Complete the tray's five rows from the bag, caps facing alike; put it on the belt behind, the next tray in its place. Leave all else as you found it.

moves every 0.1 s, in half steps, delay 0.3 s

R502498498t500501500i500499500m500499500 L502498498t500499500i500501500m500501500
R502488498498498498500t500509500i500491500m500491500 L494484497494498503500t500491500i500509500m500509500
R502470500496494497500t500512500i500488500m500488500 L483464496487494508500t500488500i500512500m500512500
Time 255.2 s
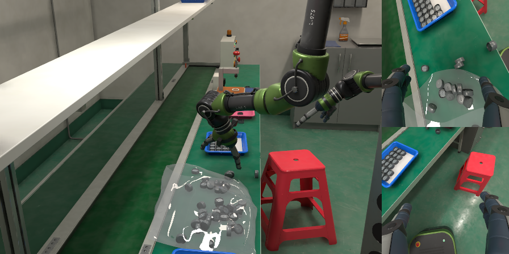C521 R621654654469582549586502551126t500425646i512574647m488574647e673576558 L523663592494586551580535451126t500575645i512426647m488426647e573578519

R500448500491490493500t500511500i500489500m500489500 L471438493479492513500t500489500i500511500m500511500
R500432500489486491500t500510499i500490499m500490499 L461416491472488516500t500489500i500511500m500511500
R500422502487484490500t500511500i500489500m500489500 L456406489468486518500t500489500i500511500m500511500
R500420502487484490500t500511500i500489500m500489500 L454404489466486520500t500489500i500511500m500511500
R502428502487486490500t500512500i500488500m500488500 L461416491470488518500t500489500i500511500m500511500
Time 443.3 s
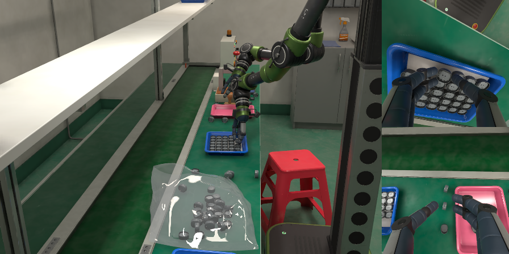C521 R539652752447585501502500600026t500478645i512521647m488521647e627592706 L548682676489599493517495402026t500521646i512476647m488479647e588580635

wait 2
L502486496500500502500
L501472492500498504500t500502500i500498500m500498500
L497458474501494510500
L490450451502488520500t500502500m500498500
L479452414502478532500
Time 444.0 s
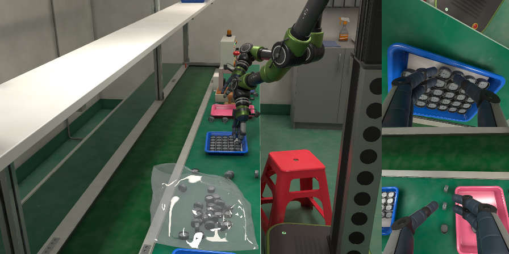C521 R539652752448585501502500600026t500478645i512521647m488521647e627592706 L548681676489599493517495402031t500524646i512476647m488477647e588580635

L470458383503468544500
L463470359504462548500
L459480348504458548500
L457490342503458544500
L457496342503458540500
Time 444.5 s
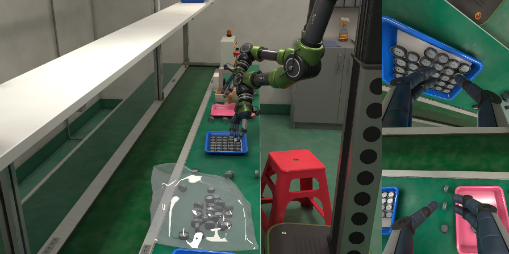C521 R539652752447585501502500600026t500478645i512521647m488521647e627592706 L544673663472596493530501405035t500526646i512474647m488475647e597588618

L455498342502458534500
L455500342502456530500
L454500340499456524500
L454502340498456520500
L455506342496456515500
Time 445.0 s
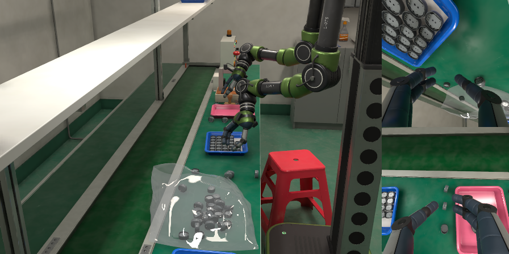C521 R539652752447585501502500600026t500478645i512521647m488521647e627592706 L534671632450585484554515417035t500526646i512474647m488475647e609592598

L453510347493454511500
L454522351491454505500
L457530360488454501500
L464532386488462499500
L473526415490470497500
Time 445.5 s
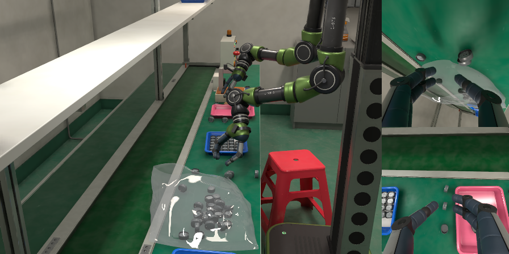C521 R539652752447585501502500600026t500478645i512521647m488521647e627592706 L524672600449579467574521436035t500526646i512474647m488475647e613592594

L484516450
L493506475496490498500
hold
hold
hold
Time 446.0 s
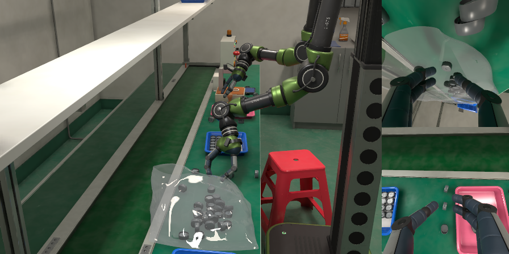C521 R539652752448585501502500600026t500478645i512521647m488521647e627592706 L518677581458577452586517453035t500526646i512474647m488475647e601592597

hold
hold
L491512493502482500500t500499500i500501500m500501500
L484524488504464498500
L477534481504460498500
L479538474502468498500i500501500
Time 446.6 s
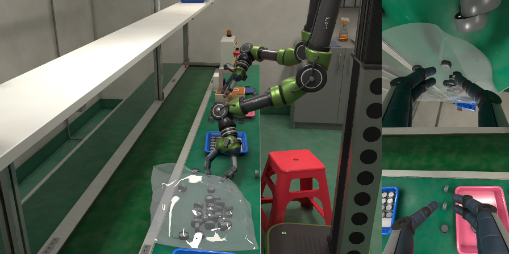C521 R539652752448585501502500600026t500478645i512521647m488521647e627592706 L518677581459577451587517454035t500526646i512474647m488475647e600592598

L485534476
L492524481t500495500i500504500m500504500
Li500505500m500505500
L501504494t500495500i500505500m500505500
Lt500495500i500505500m500505500
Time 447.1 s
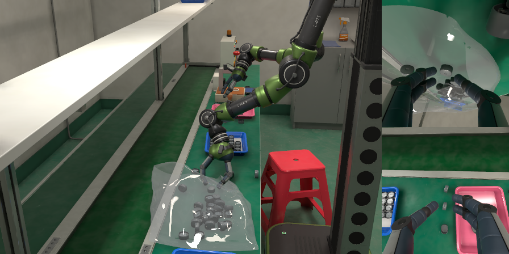C521 R539652752448585501502500600026t500478645i512521647m488521647e627592706 L514684577470578444595516472033t500525646i512475647m488476647e584588600

Lt500498500i500501500m500501500
L500500500t500494498i500504499m500504499
Lt500491497i500508498m500506498
Lt500490497m500507498
Lt500492497
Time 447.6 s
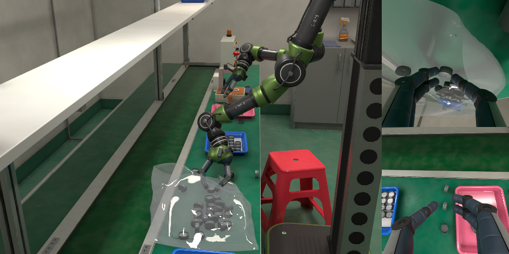C521 R539652752447585501502500600026t500478645i512521647m488521647e627592706 L514685576471578444595516473022t500519646i512480647m488482647e582587600

Li500509497
hold
L502500498500498500500t500494498i500509497
hold
hold
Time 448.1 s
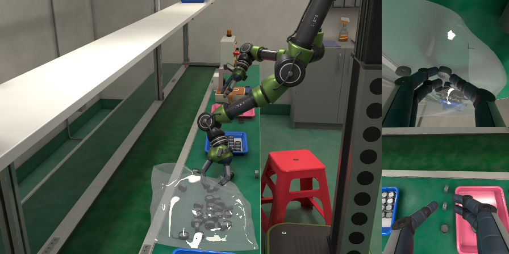C521 R539652752447585501502500600026t500478645i512521647m488521647e627592706 L514685576471578444595516473015t500516644i512479647m488488645e582587600

hold
L502490504
L505478509
L508458513
L510442513
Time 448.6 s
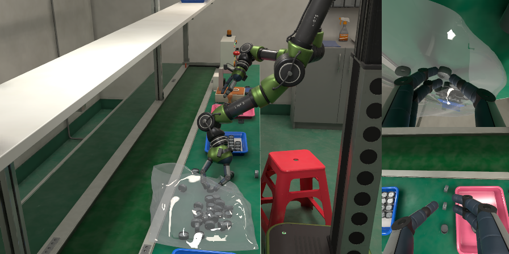C521 R539652752448585501502500600026t500478645i512521647m488521647e627592706 L514685576471578444595516474015t500516644i512479647m488488645e581587600

L507438509
L507446505
L504466502
L502482500
hold
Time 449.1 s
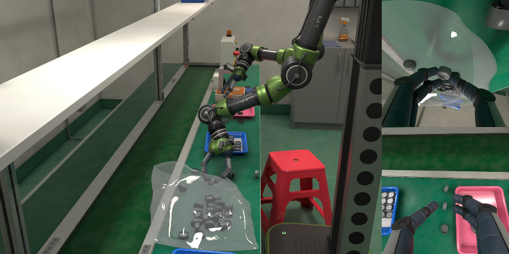C521 R539652752447585501502500600026t500478645i512521647m488521647e627592706 L515678578471578444595516474015t500516644i512479647m488488645e588589599

hold
hold
hold
L505498528518484512500
L509496557535466526500t500495499i500509498m500499500
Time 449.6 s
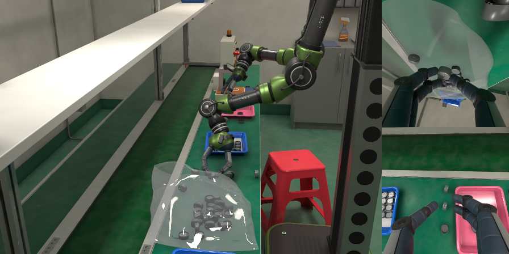C521 R539652752448585501502500600026t500478645i512521647m488521647e627592706 L515673578472578444595516474015t500516644i512479647m488488645e591590599

L513494591557444537500
L514492611570430544500t500496499i500508498
L517492623578418543500
L516494629583412538500m500499501
L516498631586410532500t500497499
L516504631588408526500i500507498
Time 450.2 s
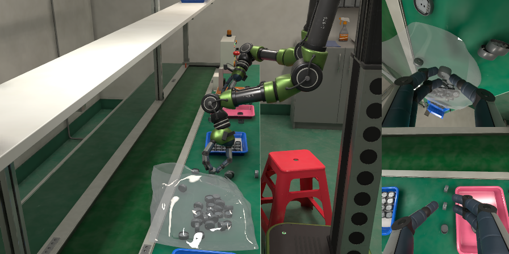C521 R539652752448585501502500600026t500478645i512521647m488521647e627592706 L517673590470585457594535504016t500516645i512479647m488488645e597591598

L515512627587408518500m500499500
L517520621584410512500
L514532601573422505500t500497499
L514540579559438503500
L510542547538460501500t500496499
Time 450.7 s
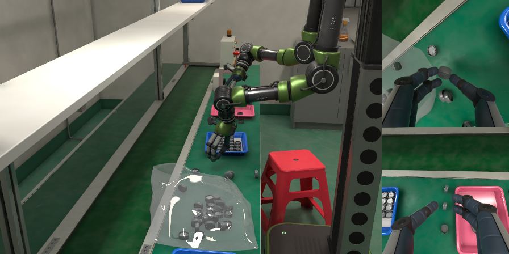C521 R539652752448585501502500600026t500478645i512521647m488521647e627592706 L520674617467594489561530574017t500516645i512479647m488487646e609592595

L509542523522478501500m500501500
L507534507
L506524499
L509512495502500500500
L513504492
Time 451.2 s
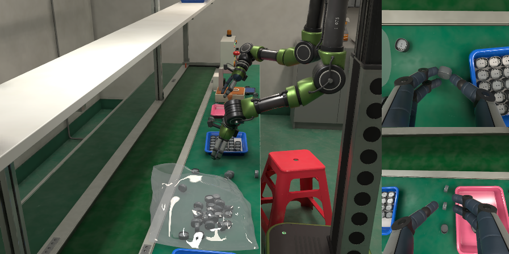C521 R539652752448585501502500600026t500478645i512521647m488521647e627592706 L522681632466593510525498597017t500516645i512479647m488486645e613592594

L517502490t500497499m500499500
L519502490t500498499i500505499
Lt500499500i500502500
Lt500501500i500499500
Lt500502500i500498500m500498500
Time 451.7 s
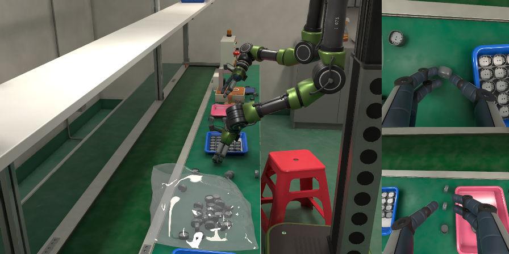C521 R539652752447585501502500600026t500478645i512521647m488521647e627592706 L524684632466593512524496597017t500516645i512479647m488487645e614592594

Lt500503500i500496500m500497500
Lt500504500i500495500m500495500
Lt500510500i500492499m500489501
Li500496499m500489501
Lt500507500
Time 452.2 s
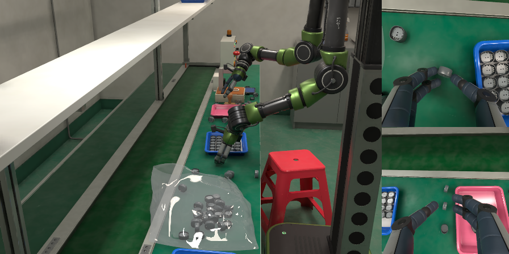C521 R539652752448585501502500600026t500478645i512521647m488521647e627592706 L525684631466593512524496597021t500519645i512477648m488485645e615592594

Li500501500
hold
Lm500498500
Lm500499500
hold
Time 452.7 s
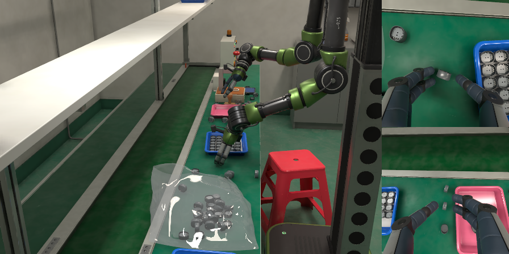C521 R539652752447585501502500600026t500478645i512521647m488521647e627592706 L525684631466593512524496597039t500529645i512472647m488473646e615592594

hold
L494498501
L486496502
L480494502
L478494501
L471494489
L465494478
L477494473
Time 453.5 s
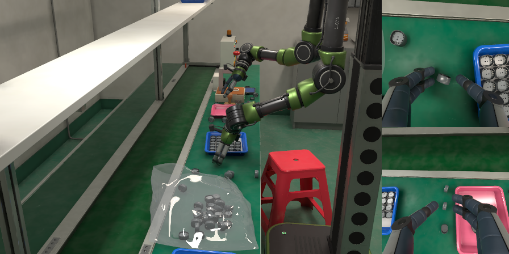C521 R539652752447585501502500600026t500478645i512521647m488521647e627592706 L523684631466593512524496597040t500529645i512472647m488472646e614592594

L499496472
L515496476
L524494479
L526492483
L526490485
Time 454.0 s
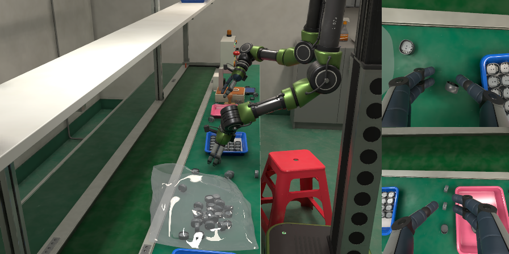C521 R539652752448585501502500600026t500478645i512521647m488521647e627592706 L519683627466593512524496597040t500529645i512472647m488472646e610592595

L521480487500498500500
L519468490502492496500
L514462496505474487500
L514462502507452475500i500501500
L513474510508426465500t500497499i500503499m500502499
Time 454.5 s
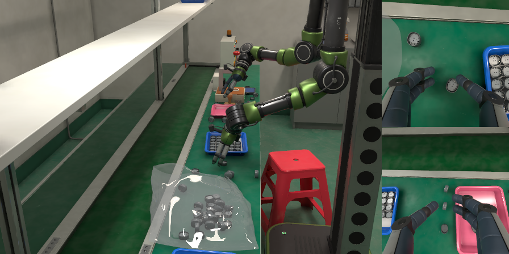C521 R539652752447585501502500600026t500478645i512521647m488521647e627592706 L523681624466593512524496597040t500529645i512472647m488472646e615592594

L512482517505408457500t500498500i500502500m500502500
L511492521503400455500t500497500i500503500m500502500
L511494521499402460500t500496499i500504499m500503500
L506494519496418468500t500499500i500501500m500501500
L506496515495440478500t500501500i500499500
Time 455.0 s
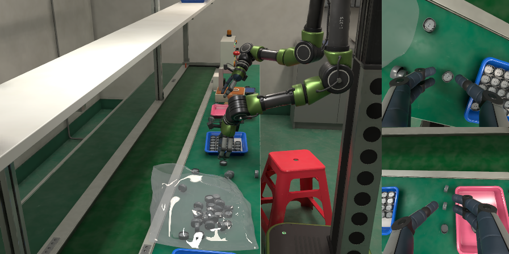C521 R539652752447585501502500600026t500478645i512521647m488521647e627592706 L526675625482598504481493598036t500527645i512474646m488474646e619592594

L503496510497464488500t500502501
hold
hold
hold
hold
